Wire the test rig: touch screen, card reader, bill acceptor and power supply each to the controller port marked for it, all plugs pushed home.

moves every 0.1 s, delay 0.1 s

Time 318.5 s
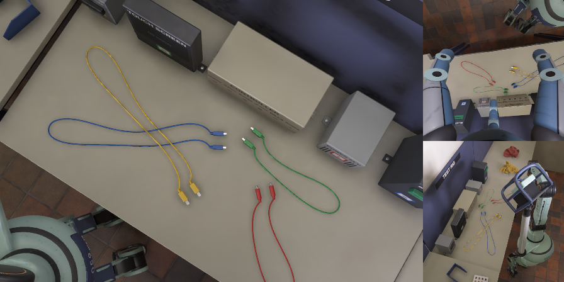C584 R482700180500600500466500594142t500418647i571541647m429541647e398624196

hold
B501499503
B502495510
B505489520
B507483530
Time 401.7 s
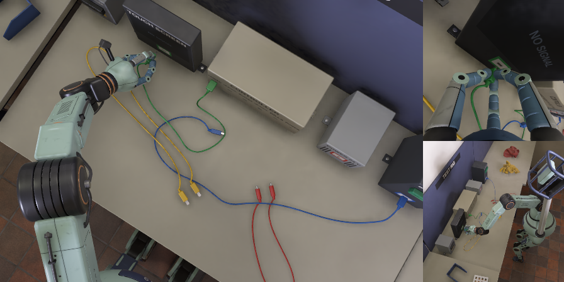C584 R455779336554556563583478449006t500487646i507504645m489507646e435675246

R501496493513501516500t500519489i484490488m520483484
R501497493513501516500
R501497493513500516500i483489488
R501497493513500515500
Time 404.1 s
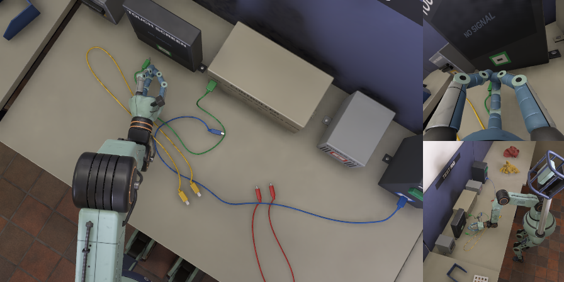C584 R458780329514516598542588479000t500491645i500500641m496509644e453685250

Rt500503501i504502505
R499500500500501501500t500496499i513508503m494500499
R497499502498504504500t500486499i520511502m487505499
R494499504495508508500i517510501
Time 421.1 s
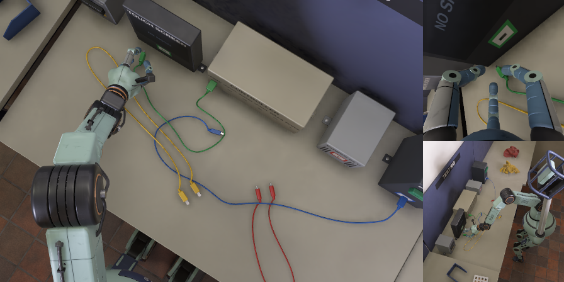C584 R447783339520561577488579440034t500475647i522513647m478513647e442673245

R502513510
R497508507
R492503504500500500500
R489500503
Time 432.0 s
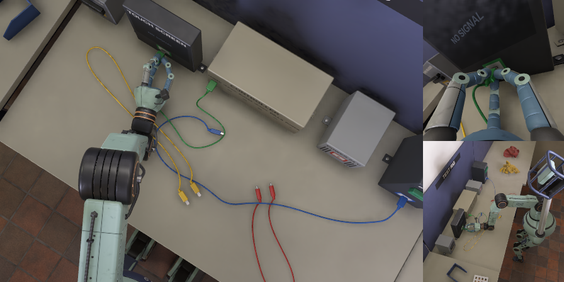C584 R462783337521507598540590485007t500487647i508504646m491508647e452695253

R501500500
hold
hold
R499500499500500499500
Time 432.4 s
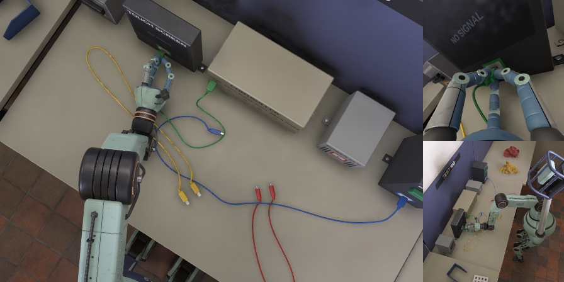C584 R463783337521508597541590484006t500487647i508504646m491508647e453695253

R499500498
R500501498501500499500
R501501499502500499500
hold
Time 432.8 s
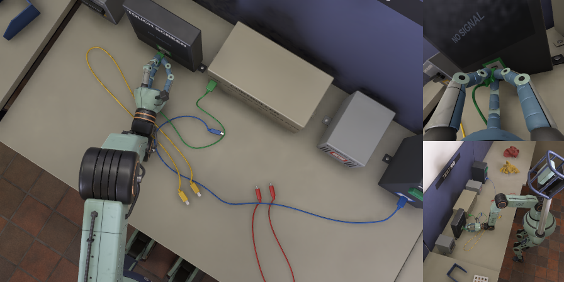C584 R463783336521506598542590485007t500487647i508504646m491508647e453696253

R501500501
R501500501
R501500501499500499500
R501500501500500500500
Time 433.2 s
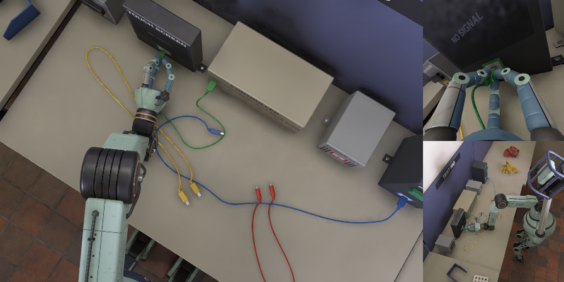C584 R463783337521506598543589485007t500487647i508504646m491508647e453696253

R501500501501500502500
hold
R500500501500500500500
hold
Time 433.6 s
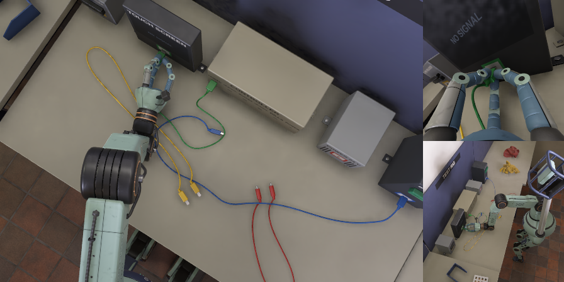C584 R463783337521506598542590486006t500487647i508504646m491508647e453696253

R500500501500500499500
hold
Rt500511494i489494493m513490492
Rt500512494i487493492m514489491
Rt500514493i486492491m516488490
R500500501500500501500t500512495i488493493m513490492
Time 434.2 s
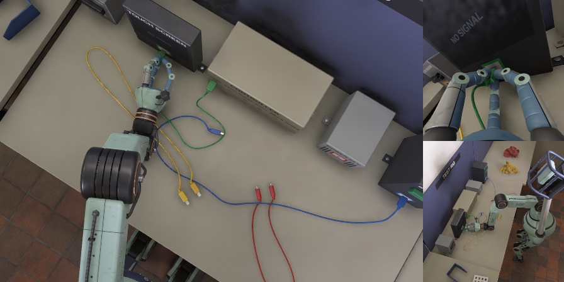C584 R463783337521505598542590486006t500487647i508504646m491508647e453697253

R500500501503501503500t500514493i485492491m516488490
R499501502505501505500t500516492i483491489m518487488
R500501502503500504500t500514492i485492490m516488489
R501500502501499502500t500513493i486492491m515489490
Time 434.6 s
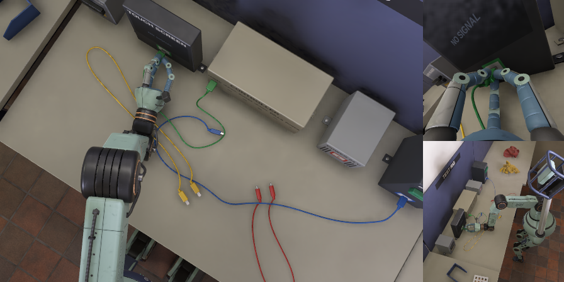C584 R463783337521502598537592490006t500487647i507504646m491508647e453699254

R501500502500500498500t500515492i484491489m517487488
R500501502500502495500t500516491i483490488m519486486
R499501503499503496500t500517491i482490487m520486486
R499500503498503498500
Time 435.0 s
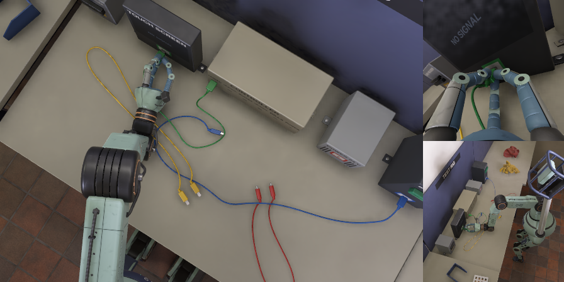C584 R463783338524502597541590488005t500487647i507504645m492508646e452699254

R501499502499501501500
R501500502501498502500
hold
R501500502
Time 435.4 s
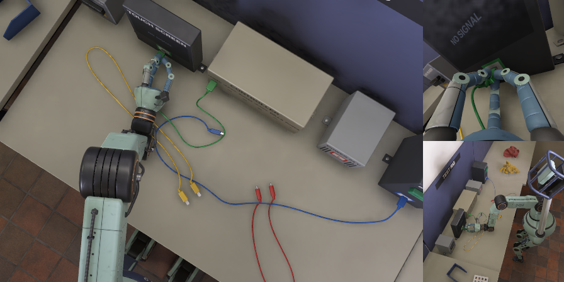C584 R463783338523502597540591489005t500487647i507504645m492508646e452699254

hold
hold
R501500502502499503500t500521488i478487483m524483481
R501500502503497505500t500521487i477487482m525482480
R502500503502496503500
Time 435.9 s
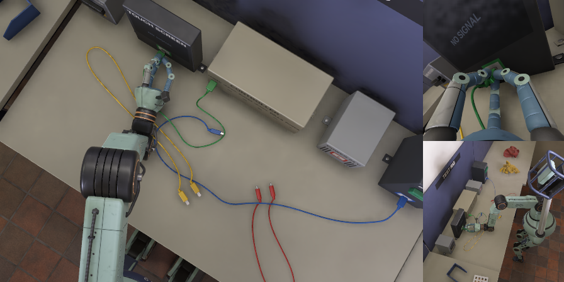C584 R463783338521501598536593491005t500488646i507504645m492508646e453700254

R502500503500497501500t500521487
R501500504500499498500
R500500505500502495500
R499500505499503495500
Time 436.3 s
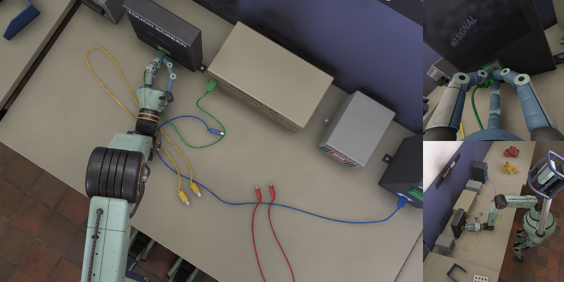C584 R464783338520500598539592492004t500488646i507504645m493509646e454700254

R499499505498502497500
R500499505499500501500
R501500505501498503500
hold
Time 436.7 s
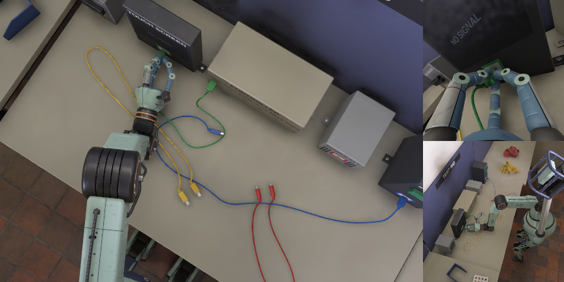C584 R463783338521501598539591490004t500488646i507504645m493509646e453700254

hold
hold
R500500506500502501500t500523486i475485479m526480477
R499500506500505501500i474485479
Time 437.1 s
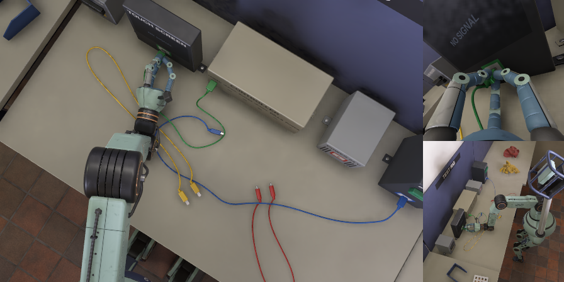C584 R464783338521501598538592491004t500488646i506504645m493509646e453700254

R499500506501505502500m527479477
R500500507502503503500
R501500507502500504500
R501500507501498504500
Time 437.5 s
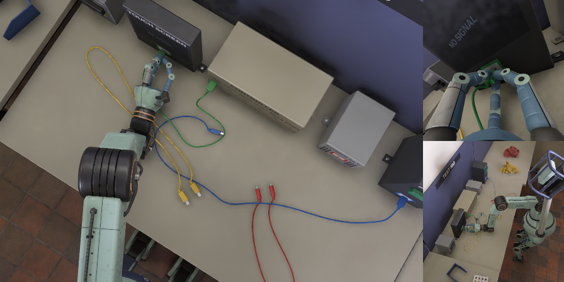C584 R463783338526500596534594491004t500489646i506504645m494509646e451701255

R501500507500497499500
R501500507499498494500
R500500507498499493500
R499499506497500495500
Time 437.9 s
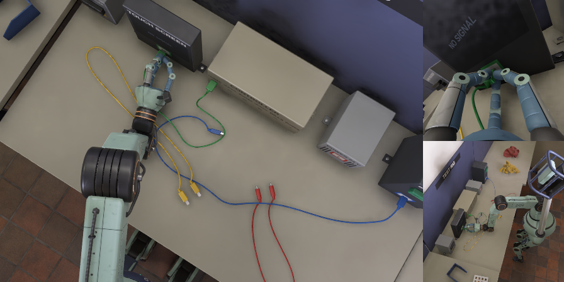C584 R464783338524500597537592491004t500489646i506504645m494509646e452700254

R500500506498501500500
R500500506501500503500
R500500506502500503500
hold
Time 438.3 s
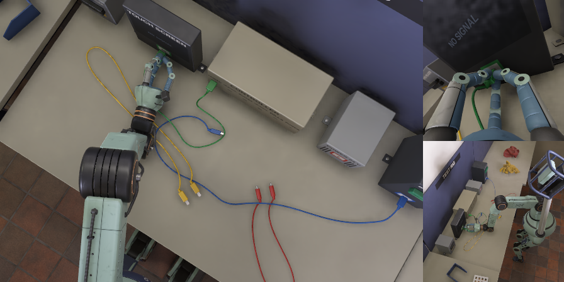C584 R464783338525501597537592489004t500489646i506504645m494509646e451700254

hold
R500500506499501500500t500525485i473484477m527478475
R500500506498503501500t500526483i471483475m528478473
R500500507499503502500
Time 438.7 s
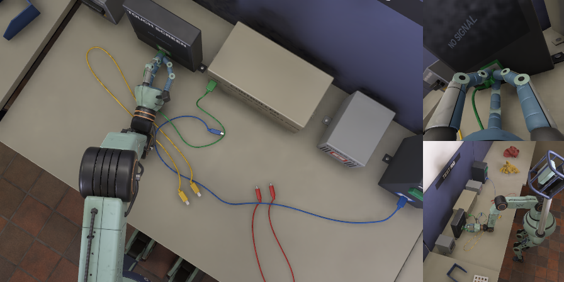C584 R464783338528502596536593488004t500489646i506504645m494509646e450699254

R501500508501502503500
R501500508500500503500
R502500508499498501500
R502500508500497498500
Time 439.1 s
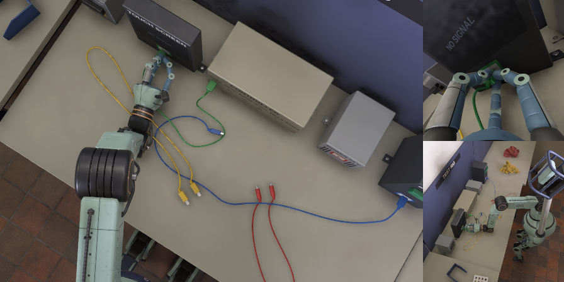C584 R464783338529503596532594487003t500489645i506504644m495510645e450699254

R501501508500498496500
R501500508499499496500
R500500508498501498500
R500500508499501500500
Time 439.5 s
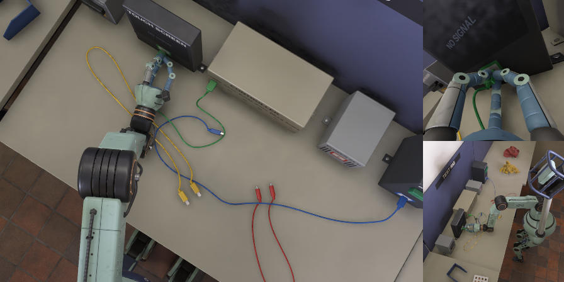C584 R464783339528503596537592486003t500489645i506504644m495510645e450699254

R500500508501500502500
hold
hold
hold
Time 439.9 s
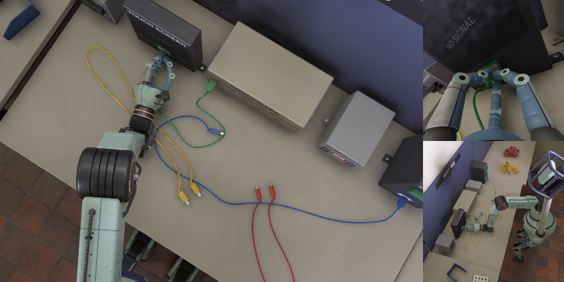C584 R464783339529503596535593487003t500489645i506504644m496510645e450699254

R500500504t500522486i475485479m524478478
R500500500t500521488i477486482m523480480
R501500499t500515492i484490488m516484487
Rt500504498i497498497m502492496
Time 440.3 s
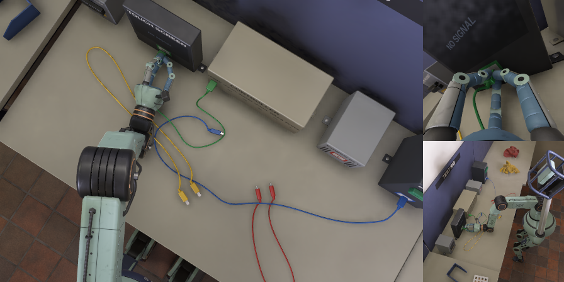C584 R464783338528503596535593487003t500489646i506503644m495510645e450699254

Rt500496501i507504502m492498501
R500500500500501499500t500495500i509505502m490499501
R498500499498504498500t500495500i510506503m491500501
R496500499496507497500t500497500i505503501m493499501
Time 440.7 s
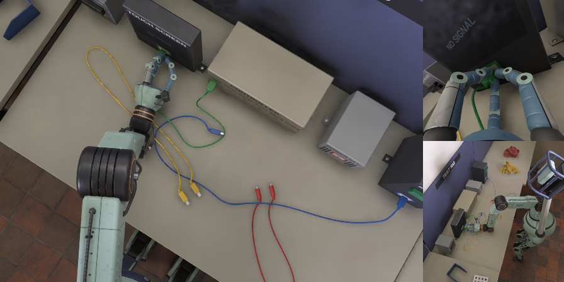C584 R464783338531503595536592485016t500483646i513508646m487509646e449699254

R495499499495509496500t500499500m495499500
R495499499495509496500t500501500i499500500m497498500
R495499499495509496500
R495500499495508497500m500499500
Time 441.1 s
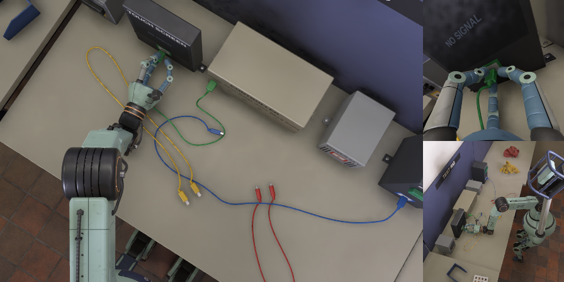C584 R462783337543508590539588474020t500483646i515509647m482508647e442697254

R497500500497506498500m501499500
R498500500m502499500
Rm503499500
R500500500500501500500
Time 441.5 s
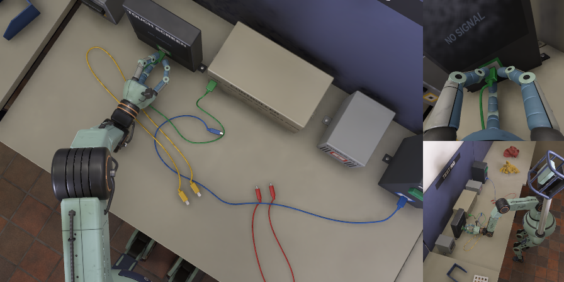C584 R462783337548509587539587469019t500483646i514509647m483508647e440696254

Rm503499499
hold
Rm503499499
hold
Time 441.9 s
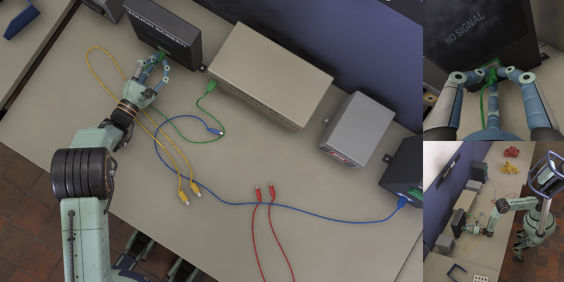C584 R462783337549509587539587469017t500483646i514509647m485508647e439696254

hold
R500499499t500498500i502501500m500501500
R501498499m499501500
R501498500
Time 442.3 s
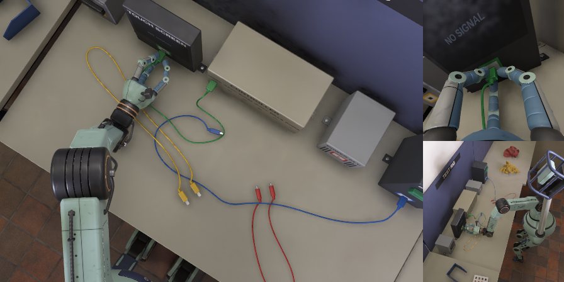C584 R462783337549509587539587469020t500482646i515509647m485509647e439696254

R500499500
R499500499m500500499
R498500497m500499499
R497499495
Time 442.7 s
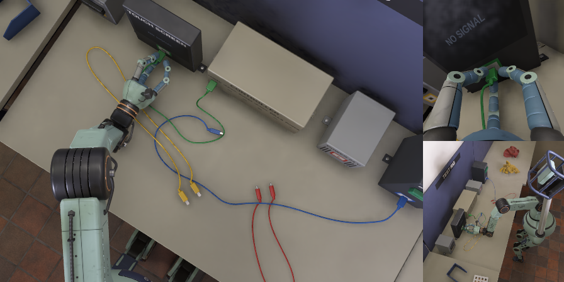C584 R461783336549509587539587469021t500481646i516510647m484510646e439696254

R497499495
R497499496m500499500
R498499496
R499499497
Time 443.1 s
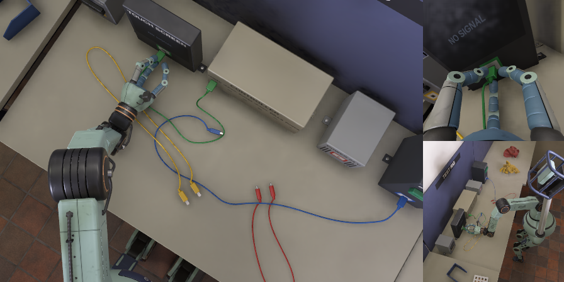C584 R461782334549509587539587469022t500481646i516510647m483510647e438695254

Ri499499500
R498500500t500504499i495497498m505497498
R498501500t500507497i491494495m510494495
R498502501t500510496i488493493m513492493
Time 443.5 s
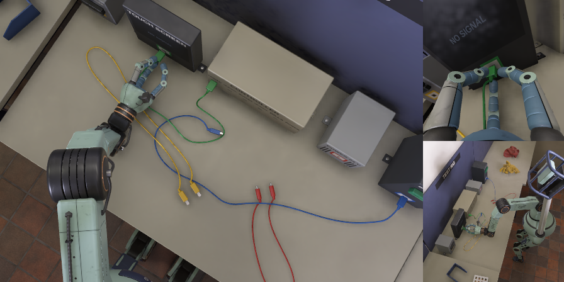C584 R460783334549509587539587469013t500485645i512507645m487508645e438695254

R498502501t500505498i493496497m508495496
R498501501t500504499i495497499m506496497
R498501500t500501500i502501502m502498499
R498501500i501501501
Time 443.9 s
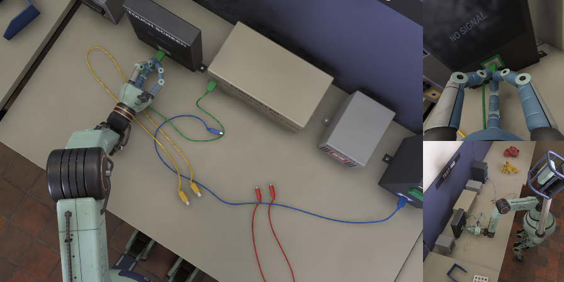C584 R459783335549509587539587469004t500488644i505503642m490507644e437696254

Ri502501501m502498499
Rt500501500
hold
Rm502497499
hold
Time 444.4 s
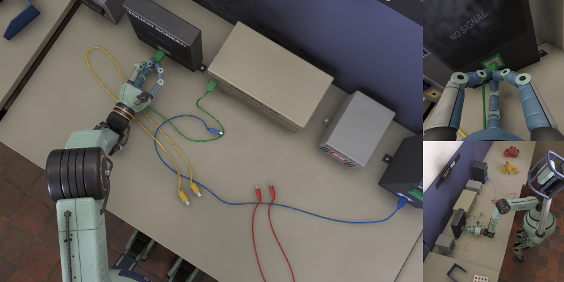C584 R459783335549509587539587469004t500488645i506503642m490507645e437696254

hold
R501500500t500504498i498499499m506495497
R502499500t500505498i497498499m507495496
R503499500
R503499501t500505498i496498499m508494496
R503500503t500507497i494497497m510493494
